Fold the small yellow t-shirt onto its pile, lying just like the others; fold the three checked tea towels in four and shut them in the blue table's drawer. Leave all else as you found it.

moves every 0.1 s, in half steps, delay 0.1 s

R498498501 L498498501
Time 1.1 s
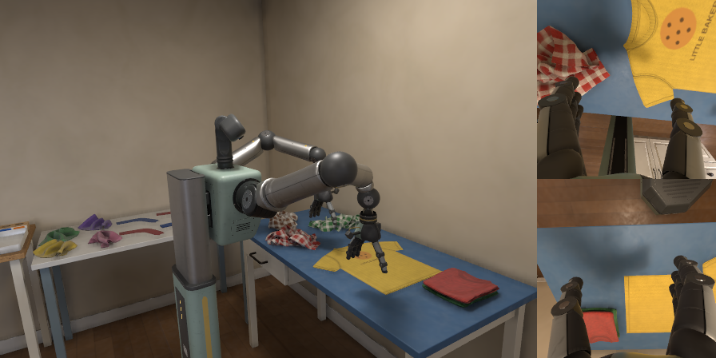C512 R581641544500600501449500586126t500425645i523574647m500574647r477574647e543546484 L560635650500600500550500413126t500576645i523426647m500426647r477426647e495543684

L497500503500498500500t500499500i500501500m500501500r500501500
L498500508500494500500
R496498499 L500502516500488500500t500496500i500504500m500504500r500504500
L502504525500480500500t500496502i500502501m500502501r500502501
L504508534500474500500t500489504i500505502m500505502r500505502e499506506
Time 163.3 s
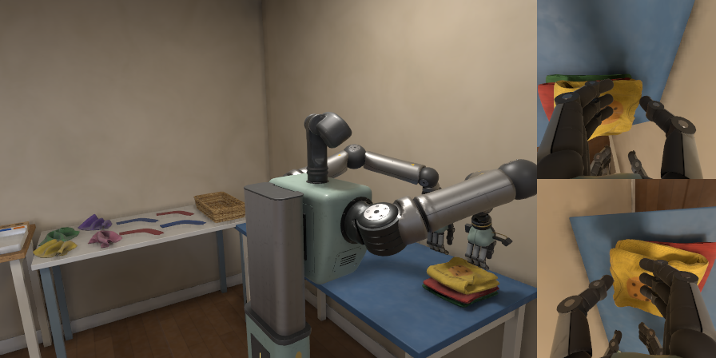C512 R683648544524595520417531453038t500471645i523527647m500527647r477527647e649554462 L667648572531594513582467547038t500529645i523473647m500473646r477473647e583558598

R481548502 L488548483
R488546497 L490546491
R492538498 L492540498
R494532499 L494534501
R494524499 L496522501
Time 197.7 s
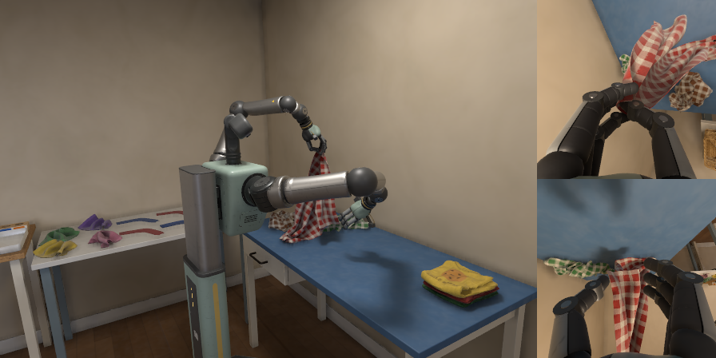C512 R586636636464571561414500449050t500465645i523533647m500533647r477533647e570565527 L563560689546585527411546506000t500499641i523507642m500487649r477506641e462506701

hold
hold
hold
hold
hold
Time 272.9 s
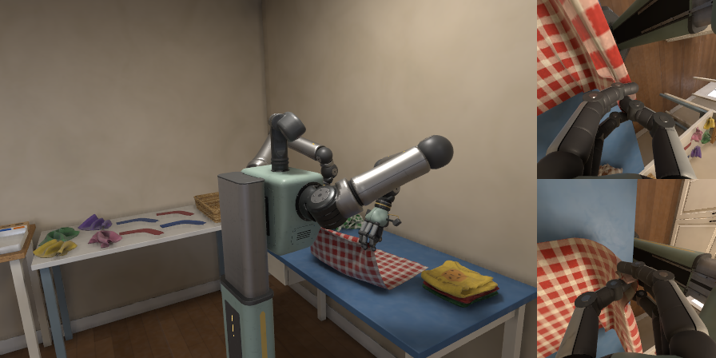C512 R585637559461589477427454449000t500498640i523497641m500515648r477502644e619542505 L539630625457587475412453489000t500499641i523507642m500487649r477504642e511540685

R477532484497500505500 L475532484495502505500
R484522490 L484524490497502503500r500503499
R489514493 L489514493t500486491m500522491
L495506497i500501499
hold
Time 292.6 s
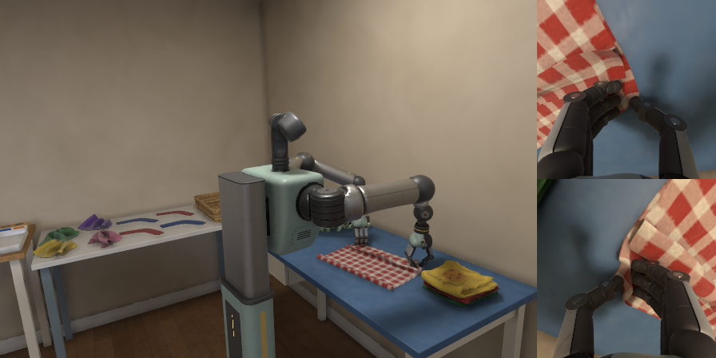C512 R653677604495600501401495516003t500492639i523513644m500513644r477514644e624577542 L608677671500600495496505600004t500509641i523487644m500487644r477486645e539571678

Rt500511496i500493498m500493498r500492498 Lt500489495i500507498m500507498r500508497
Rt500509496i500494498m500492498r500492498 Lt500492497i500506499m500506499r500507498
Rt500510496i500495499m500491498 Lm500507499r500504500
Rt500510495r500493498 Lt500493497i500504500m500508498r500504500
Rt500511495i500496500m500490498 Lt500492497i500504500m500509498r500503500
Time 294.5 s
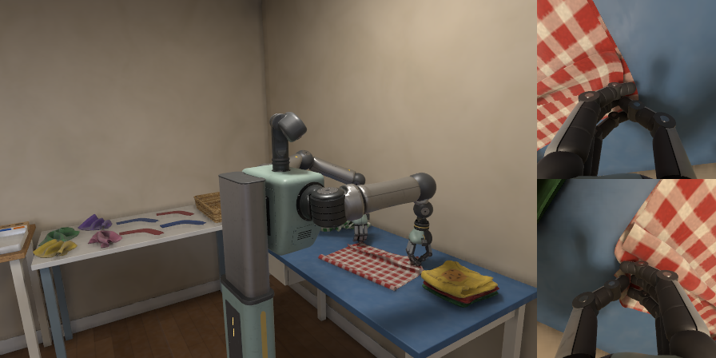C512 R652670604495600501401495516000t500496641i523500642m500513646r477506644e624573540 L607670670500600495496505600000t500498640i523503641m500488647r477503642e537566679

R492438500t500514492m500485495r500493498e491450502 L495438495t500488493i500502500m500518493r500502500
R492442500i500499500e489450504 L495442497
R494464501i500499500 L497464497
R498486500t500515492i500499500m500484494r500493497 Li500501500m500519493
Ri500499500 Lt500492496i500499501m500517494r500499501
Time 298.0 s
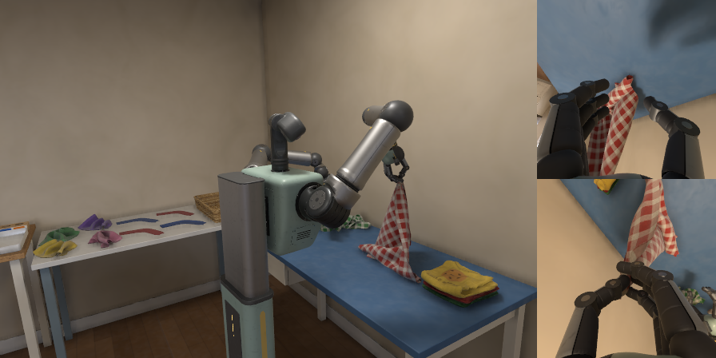C512 R632579613536591520407535510000t500496642i523496642m500514648r477504645e594513524 L583639682531581450572514568050t500534645i523467647m500467647r477467647e486563700

R486436499507496489500 L491494494492516480500
R484436498507498489500e469478491 L491494494492514480500
R486436499505498487500 L491494494494514480500
R486442499505498489500 L491496494494514482500
R490450498504498491500 L493498494493512486500
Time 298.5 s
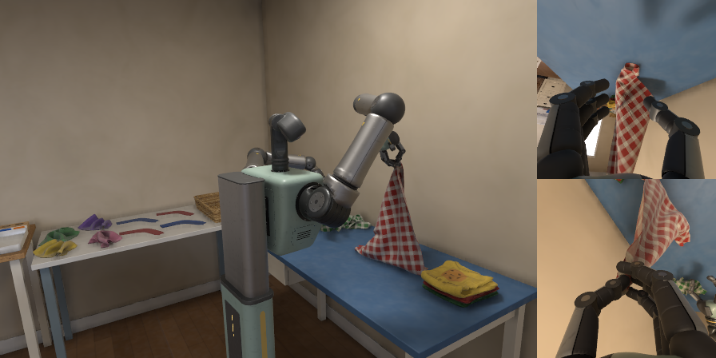C512 R629562614545585526411544510000t500496642i523496642m500514648r477504645e586507521 L581638681537572440583504556050t500534645i523467647m500467647r477467647e480567701

R495462497504498493500 L497500495496508489500
R497476497 L499498498497506493500
R497488495
hold
hold
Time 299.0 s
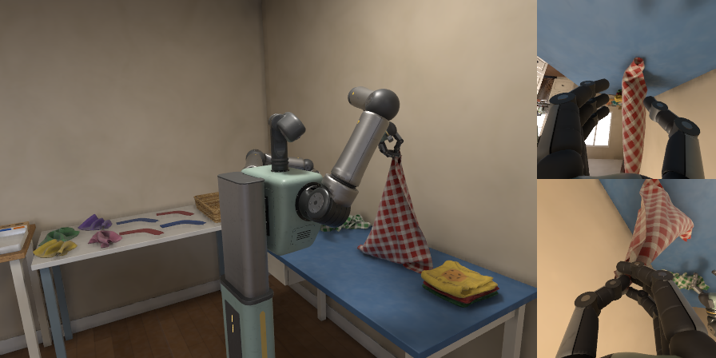C512 R628555614548583528412547510000t500496642i523496642m500514648r477504645e584506520 L581638680538567436586500551050t500534645i523467647m500467647r477467647e480568701

hold
hold
L499498496
R499500494 L499498494
hold
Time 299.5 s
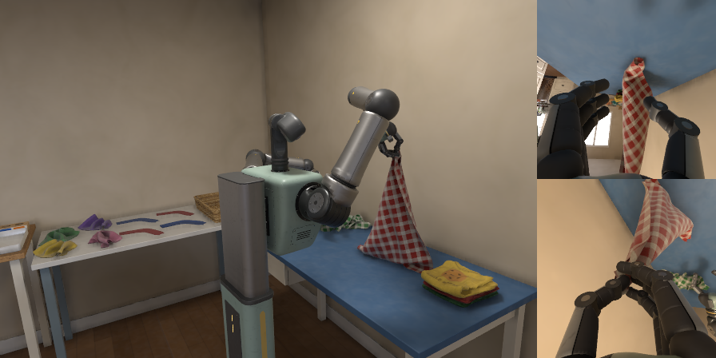C512 R628556614548583528412547510000t500496642i523496642m500514648r477504645e584506520 L581638680538567436586500551050t500534645i523467647m500467647r477467647e479568701

hold
hold
hold
hold
hold
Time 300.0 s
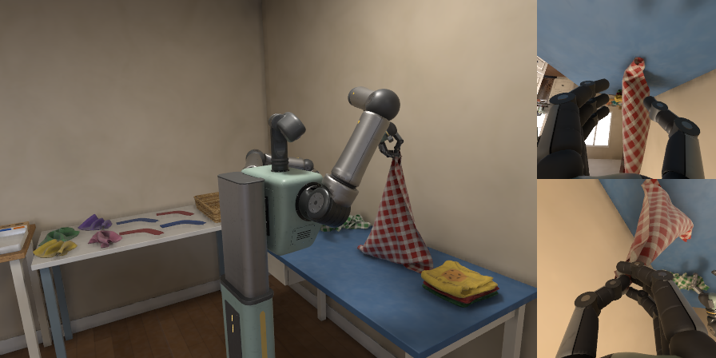C512 R628556614548583528412547510000t500496642i523496642m500514648r477504645e584506520 L581638680538567436586500551050t500534645i523467647m500467647r477467647e479568701

hold
hold
hold
hold
hold
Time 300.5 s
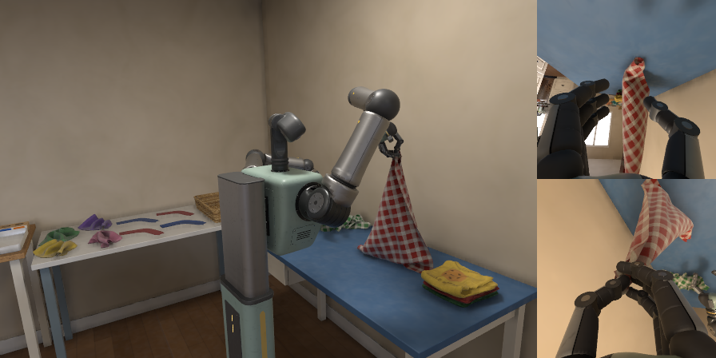C512 R628556614548583528412547510000t500496642i523496642m500514648r477504645e584506520 L581638680538567436586500551050t500534645i523467647m500467647r477467647e479568701

hold
hold
hold
hold
hold
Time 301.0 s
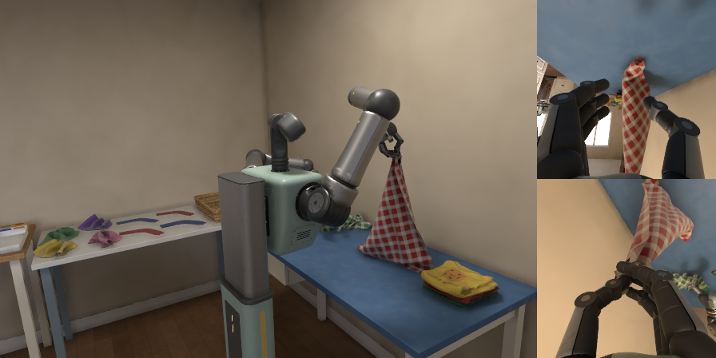C512 R628556614548583528412547510000t500496642i523496642m500514648r477504645e584506520 L581638680538567436586500551050t500534645i523467647m500467647r477467647e479568701

hold
hold
hold
hold
hold
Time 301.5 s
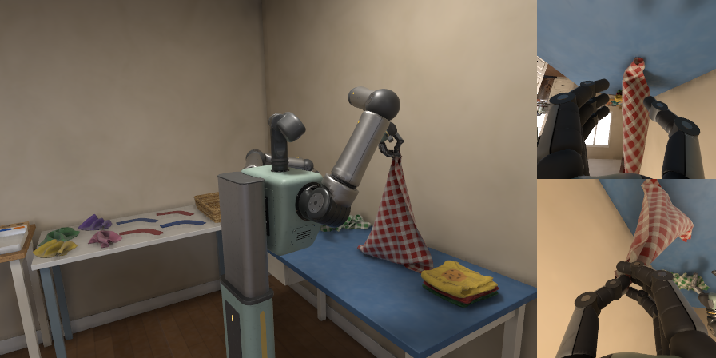C512 R628556614548583528412547510000t500496642i523496642m500514648r477504645e584506520 L581638680538567436586500551050t500534645i523467647m500467647r477467647e479568701

hold
hold
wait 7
R499494496 L499494498e504488499
R499484496e500486502 L499484498e504480499
R499474496e500474502 L501472496e506474499
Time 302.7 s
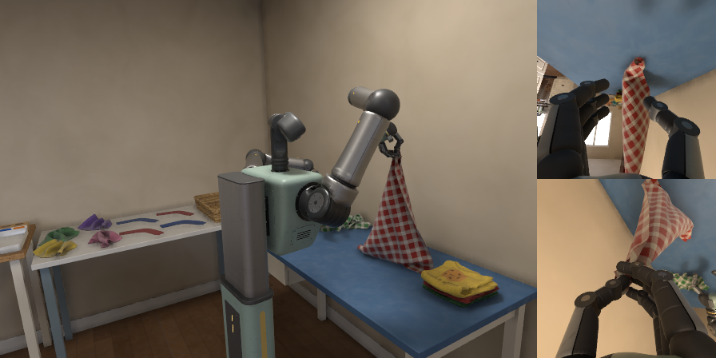C512 R628555614548583528412547509000t500496642i523496642m500514648r477504645e584505520 L580638680538567436586500551050t500534645i523467647m500467647r477467647e479566701

R499464496e501464502 L499464496e506466501
R499456496e501460504 L499454498e504458499
R499446498e499456506 L499444498e504454499
R499444498e499456506 L499444498e504454499
R499450496e501458504 L499452496e504456499
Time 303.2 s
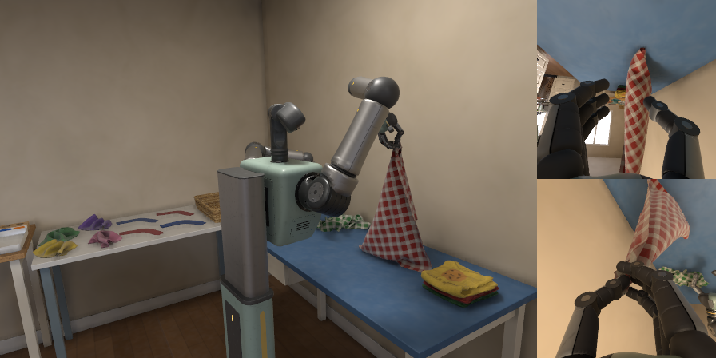C512 R628544614548583528412547509000t500496642i523496642m500514648r477504645e583493520 L581626680538567436586500551050t500534645i523467647m500467647r477467647e479555701

R499456496e501460502 L501456496e506458499
R499458496e501460502 L499458496e506460499
R501456496e501458504 L499456498e504458499
R499456496e501460504 L499456498e504458499
R499458496e503462503 L499456498e506458499
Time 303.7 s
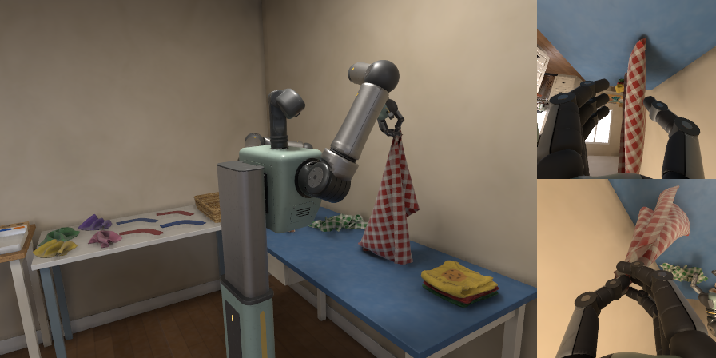C512 R628532614548583528412547509000t500496642i523496642m500514648r477504645e583482520 L581614680538567436586500551050t500534645i523467647m500467647r477467647e479543701

R499458496e503460503 L499458496e506460499
R499456496e503458503 L499456496e506458499
R499456496e503458503 L499456496e506456499
R499456496e501460504 L499456498e506456499
R499456496e501460504 L499456498e506458499
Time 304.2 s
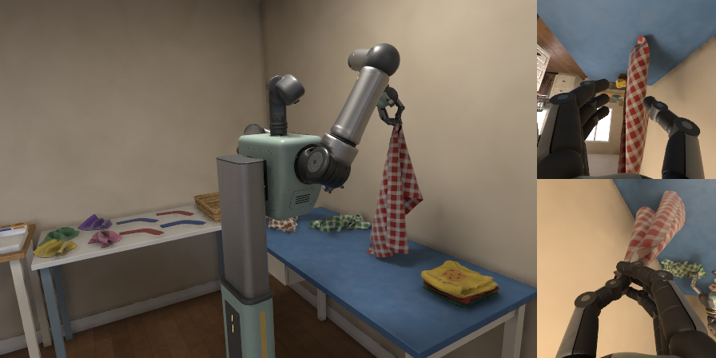C512 R628520614548583528412547509000t500496642i523496642m500514648r477504645e583470520 L581603680538567436586500551050t500534645i523467647m500467647r477467647e479532701

R499458496e501460504 L499458498e506460499
R499460496e503460503 L499458496e506460499
R499458496e503460503 L499456496e506458499
R499460496e503460503 L499460496e506458499
R497468495e506462501 L499468496e508462500
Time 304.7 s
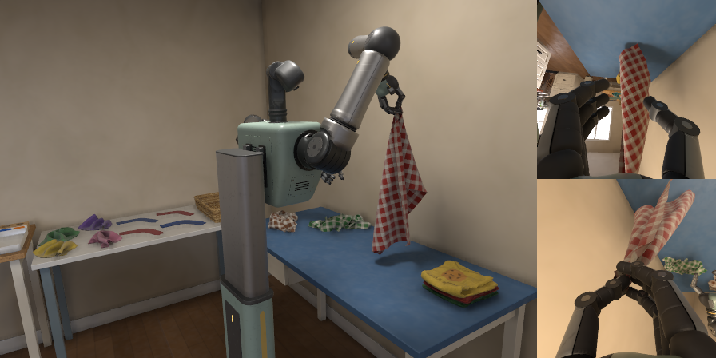C512 R628509614548583528412547510000t500496642i523496642m500514648r477504645e583459520 L581591680538567436586500551050t500534645i523467647m500467647r477467647e479521701

R497480495e505474503 L499478496e508476500
R499492498 Le508494500
hold
L500496498
hold
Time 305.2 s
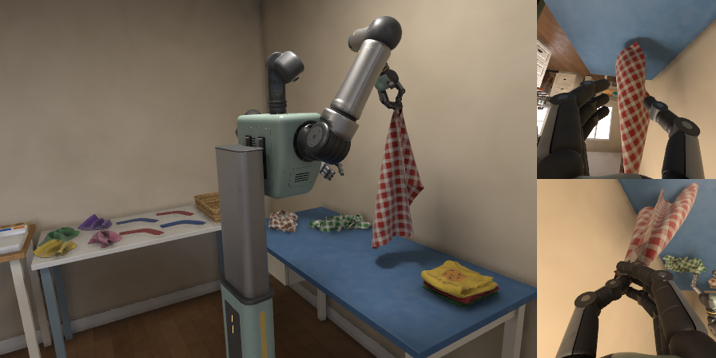C512 R628506614548583528412547510000t500496642i523496642m500514648r477504645e584456520 L581588680537567436586500551050t500534645i523467647m500467647r477467647e480518701

R497496493
hold
hold
hold
R499498498500496498500
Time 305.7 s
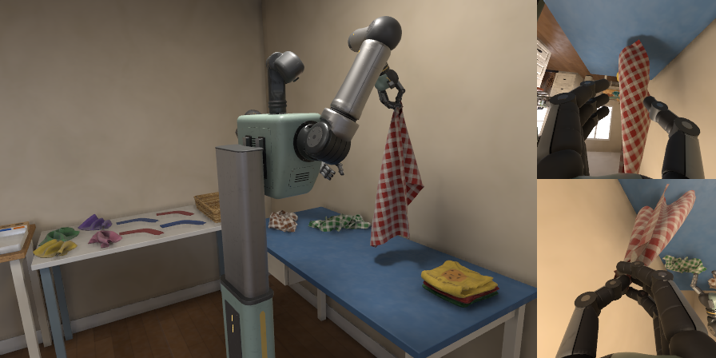C512 R628506614548583528412547510000t500496642i523496642m500514648r477504645e584456520 L581588680538567436586500551050t500534645i523467647m500467647r477467647e479518701

R497498497497492497500 L499498498
R495496495495488497500
R493496494491484496500
R491498494489478495500
R489498493487474493500
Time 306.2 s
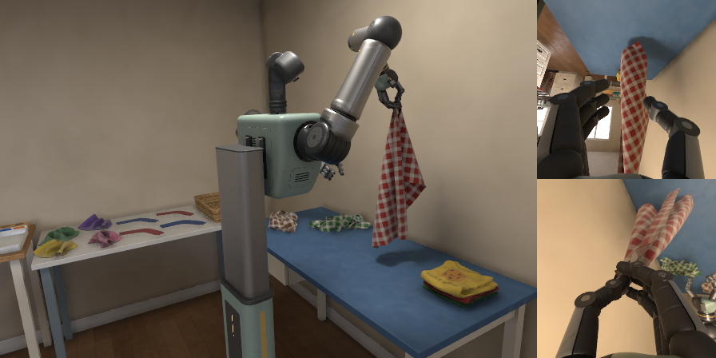C512 R627506614547583529413550497000t500496642i523496642m500514648r477504645e583455519 L581588680538567436586500551050t500534645i523467647m500467647r477467647e479518701

R489498493487472493500
R489498493485470492500
R489496493485470492500
R489496493485470494500
R489498495485470494500
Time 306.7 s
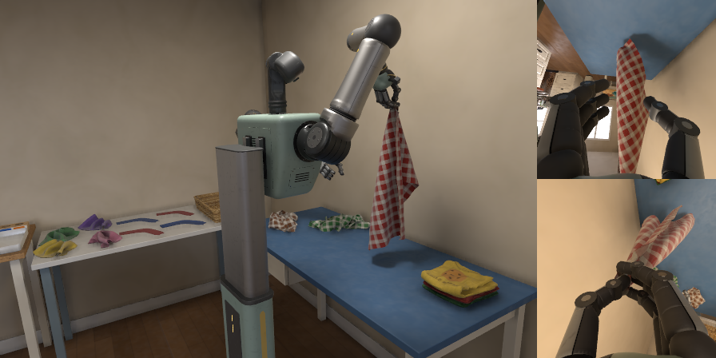C512 R624506613545584530422553468000t500497642i523496642m500514648r477504645e582454517 L581588680538567436586500551050t500534645i523467647m500467647r477467647e479518701

R489498495485472492500
R489498493485472492500
R489496493487470493500e488496499
R489498495487470493500m500480492e488496499
R489498493485470492500
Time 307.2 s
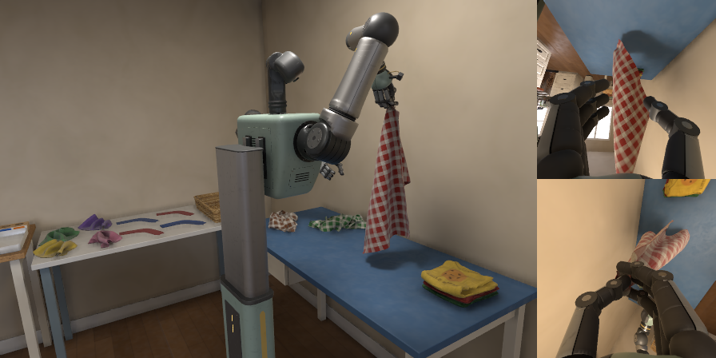C512 R621505613542585531438552441000t500497642i523496642m500515649r477503644e579453516 L581588680538567436586500551050t500534645i523467647m500467647r477467647e479518701

R489498493485470492500
R489498495485470492500
R489498495485470492500e508504508
R489498495485472494500e512504509
R491498494485472494500
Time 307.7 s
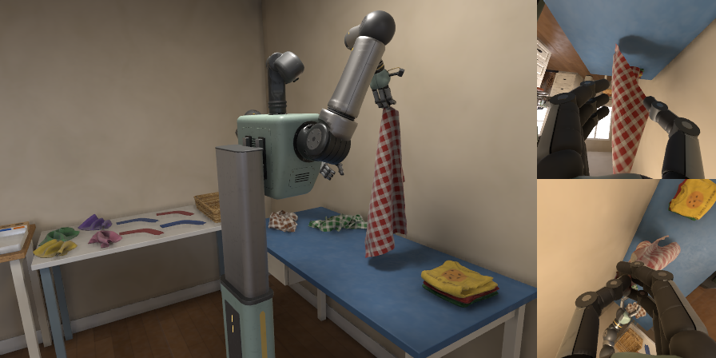C512 R619505613540587530461545420000t500497642i523496642m500515649r477503644e579453516 L581588680538567436586500551050t500534645i523467647m500467647r477467647e479518701

R489498493485470492500r500493497
R487498493485470492500
R487496495485470492500
R489496495485470492500
R491498496485470492500
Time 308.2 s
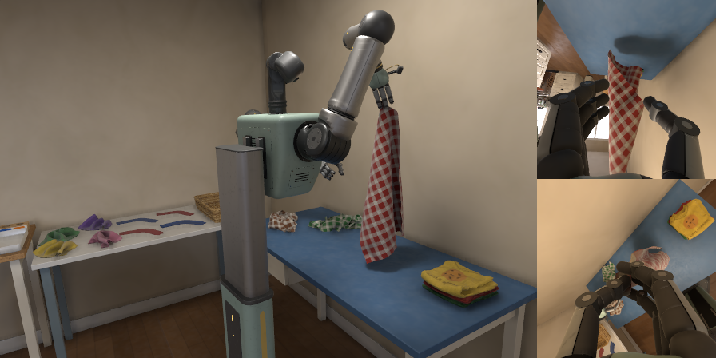C512 R616505612537588528489535407000t500497642i523496642m500515649r477502644e576452517 L581588680538567436586500551050t500534645i523467647m500467647r477467647e479518701

R491498496485472492500e504504509
R489498493485472492500e506504512
R489498493485470494500
R489498493485470494500
R489498495485470492500
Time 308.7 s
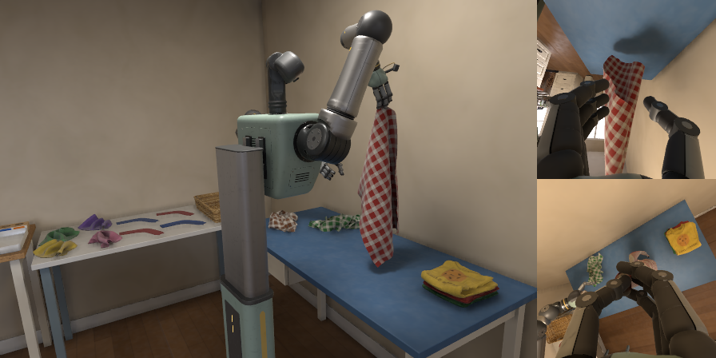C512 R614505612536590526517521404000t500498642i523496642m500515649r477502644e575451518 L581588680538567436586500551050t500534645i523467647m500467647r477467647e479518701

R487498495485470492500
R487496495485470492500
R489498495487472493500
R491498496487472493500e502502511
R491498494485472492500e503502513
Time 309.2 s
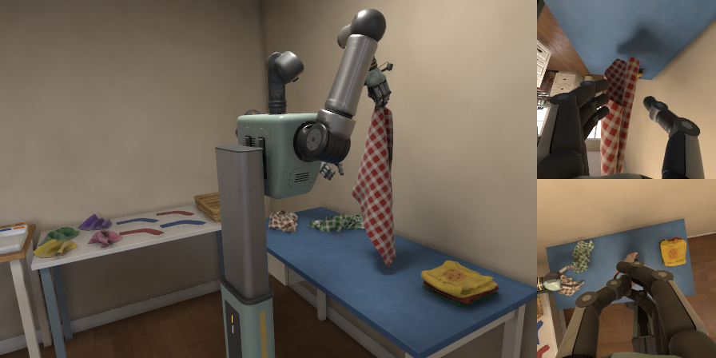C512 R611505612535591524544506410000t500498642i523496642m500515649r477502644e572450519 L581588680538567436586500551050t500534645i523467647m500467647r477467647e479518701

R491498494487474495500
R491498496489478495500
R491498496491482496500i500499500
R493498494495488497500
R495498495497492497500
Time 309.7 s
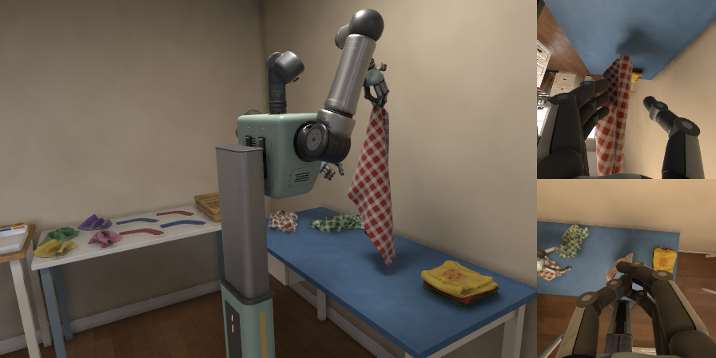C512 R609505612535591521562494421000t500498642i523496642m500515649r477502644e571450520 L581588680538567436586500551050t500534645i523467647m500467647r477467647e479518701

Rt500516491
hold
hold
Rr500494497
Rm500479491
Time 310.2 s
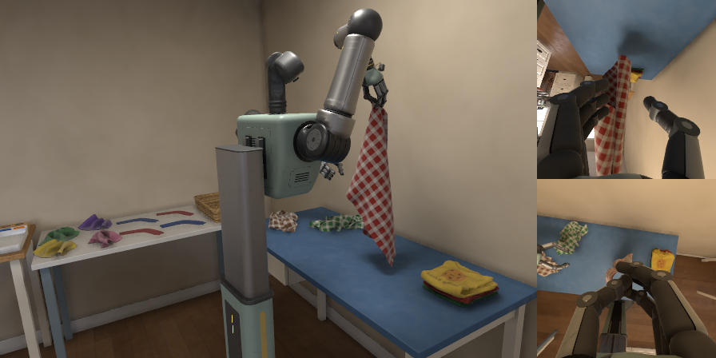C512 R609505611535591521563493423000t500498642i523495642m500515649r477502644e570450520 L581588680538567436586500551050t500534645i523467647m500467647r477467647e480518701

Rr500493497
hold
hold
hold
hold
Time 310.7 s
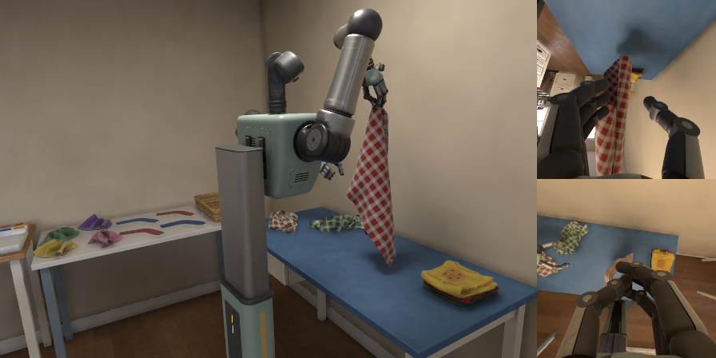C512 R608505611535591521563493423000t500498642i523495642m500515649r477501644e570450520 L581588680538567436586500551050t500534645i523467647m500467647r477467647e479518701

hold
hold
hold
hold
hold
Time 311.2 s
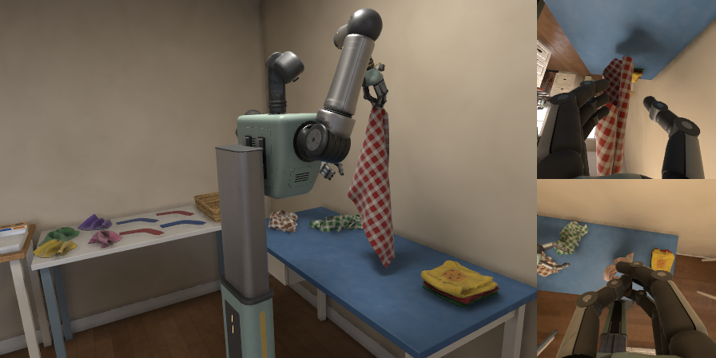C512 R608505611535591521563493423000t500498642i523495642m500515649r477501644e570450520 L581588680538567436586500551050t500534645i523467647m500467647r477467647e479518701

hold
hold
hold
hold
hold
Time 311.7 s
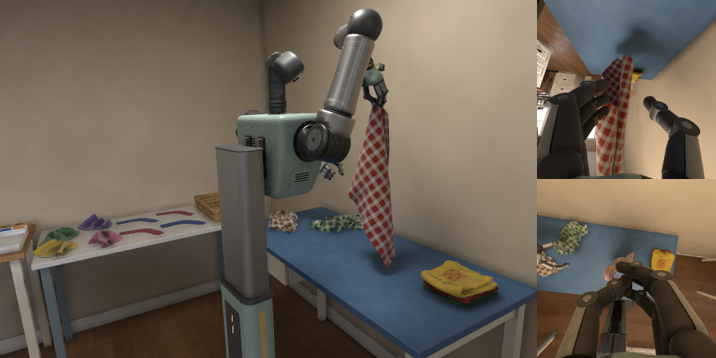C512 R608505611535591521563493423000t500498642i523495642m500515649r477501644e570450520 L581588680538567436586500551050t500534645i523467647m500467647r477467647e479518701

hold
hold
hold
hold
hold
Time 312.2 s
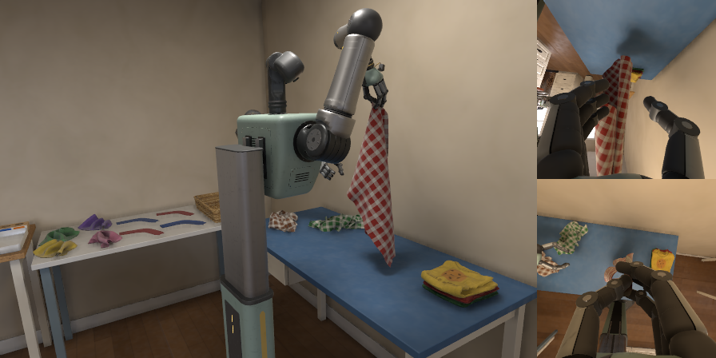C512 R608505611535591521563493423000t500498642i523495642m500515649r477501644e570450520 L581588680538567436586500551050t500534645i523467647m500467647r477467647e479518701

hold
hold
hold
hold
hold
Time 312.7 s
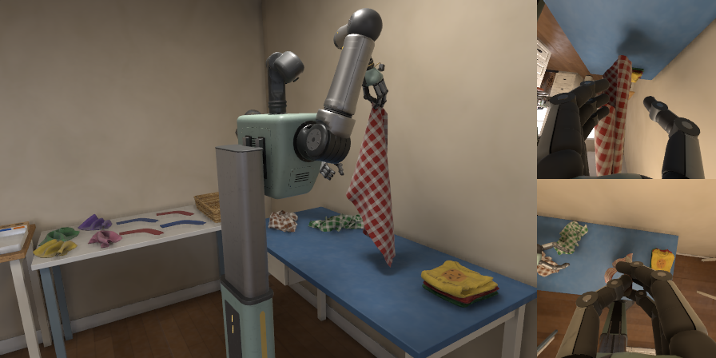C512 R608505611535591521563493423000t500498642i523495642m500515649r477501644e570450520 L581588680538567436586500551050t500534645i523467647m500467647r477467647e479518701

hold
hold
hold
hold
hold
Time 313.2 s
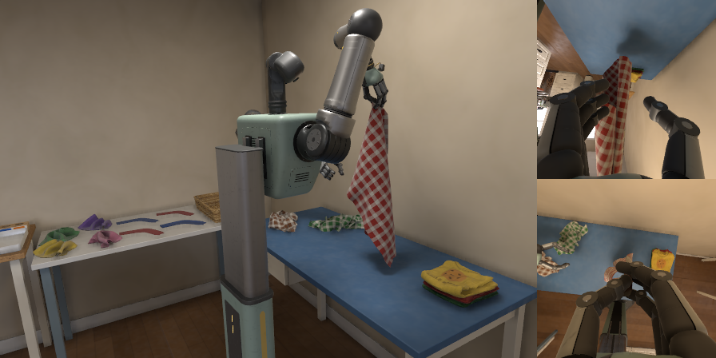C512 R608505611535591521563493423000t500498642i523495642m500515649r477501644e570450520 L581588680538567436586500551050t500534645i523467647m500467647r477467647e479518701

hold
hold
hold
hold
hold
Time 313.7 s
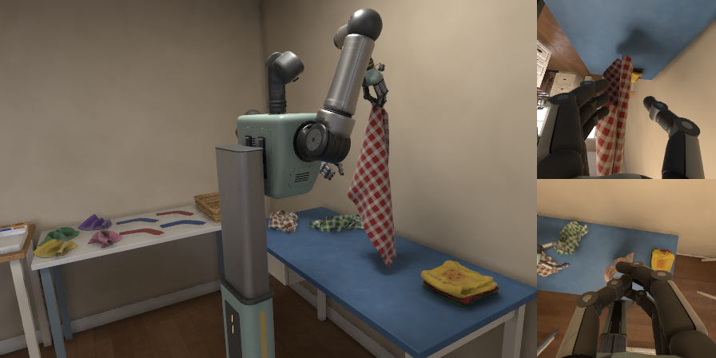C512 R608505611535591521563493423000t500498642i523495642m500515649r477501644e570450520 L581588680538567436586500551050t500534645i523467647m500467647r477467647e479518701

hold
hold
hold
hold
hold
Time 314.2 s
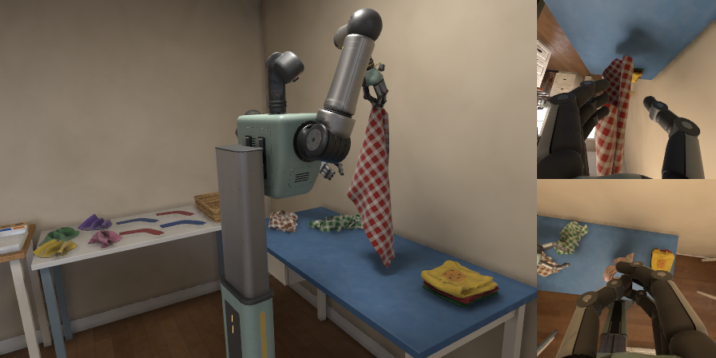C512 R608505611535591521563493423000t500498642i523495642m500515649r477501644e570450520 L581588680538567436586500551050t500534645i523467647m500467647r477467647e479518701

hold
hold
hold
hold
hold
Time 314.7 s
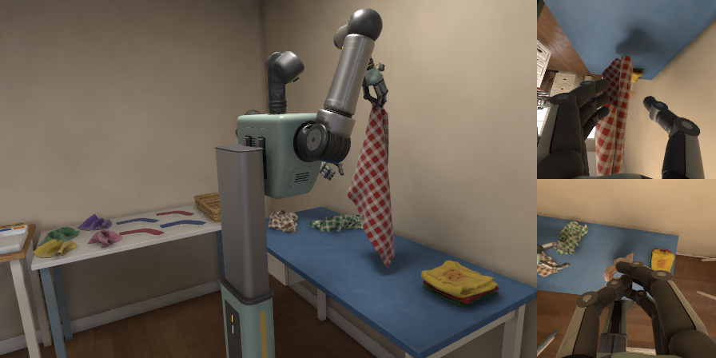C512 R608505611535591521563493423000t500498642i523495642m500515649r477501644e570450520 L581588680538567436586500551050t500534645i523467647m500467647r477467647e479518701

hold
hold
hold
hold
hold
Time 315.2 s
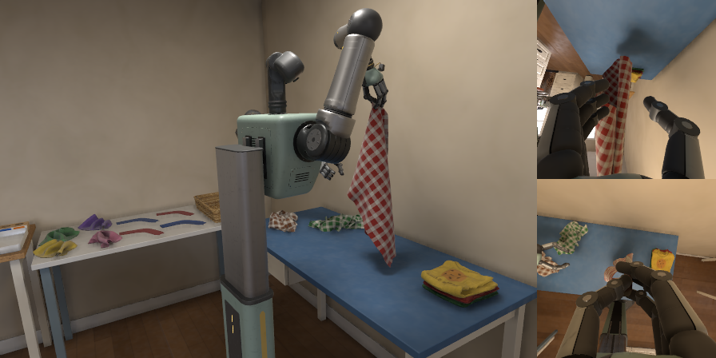C512 R608505611535591521563493423000t500498642i523495642m500515649r477501644e570450520 L581588680538567436586500551050t500534645i523467647m500467647r477467647e479518701

hold
hold
hold
hold
hold
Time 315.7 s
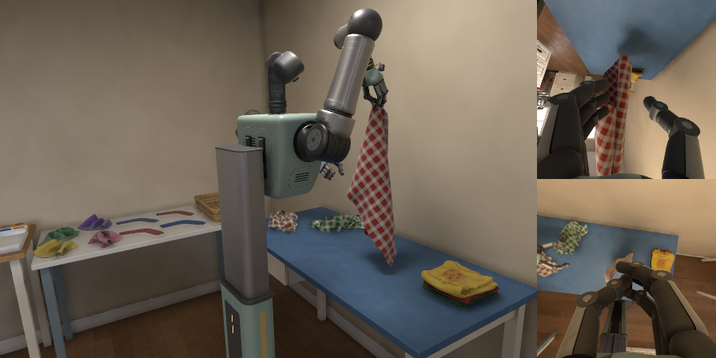C512 R608505611535591521563493423000t500498642i523495642m500515649r477501644e570450520 L581588680538567436586500551050t500534645i523467647m500467647r477467647e479518701

hold
R499498496502504500500 L497500495
R499498496503508503500 L495502495
R499498496507514504500 L494506492
R499498496509522504500 L492508490500498500500
R499498496511530507500 L489512487
R499498496513534507500 L488514489500498498500
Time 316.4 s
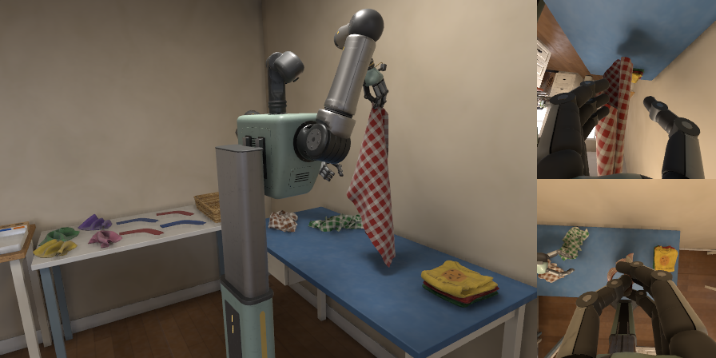C512 R609505611535591521553499415000t500498642i523495642m500515649r477501644e572450521 L579590679538567436586500551050t500534645i523467647m500467647r477467647e477519701

R499500496515534508500 L486516489500498498500
R499500496515534508500 L486514489500496500500
R499498496513534507500 L489514487
R499498496513534507500m500478491 L489514487500498500500
R499498496515534508500 L489514487
